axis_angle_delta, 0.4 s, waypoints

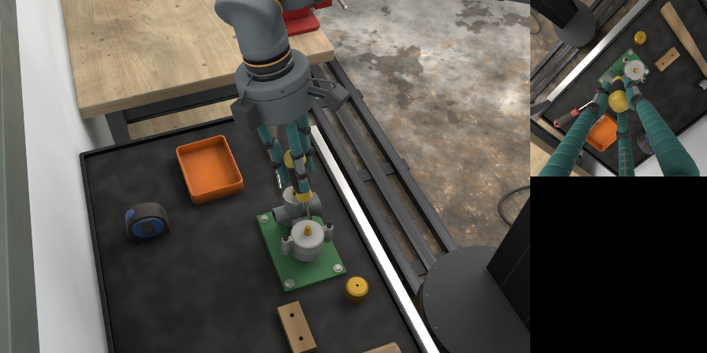R 648 -29 1121, -15 19 -97, 2 98 19, 31. Base. Camera 850 457 1775, -18 -60 -78, -95 32 -2

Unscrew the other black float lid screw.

position: 0.0 0.0 0.0; rotation: -0.29 -0.44 0.85 0.1; gripper: 6.7
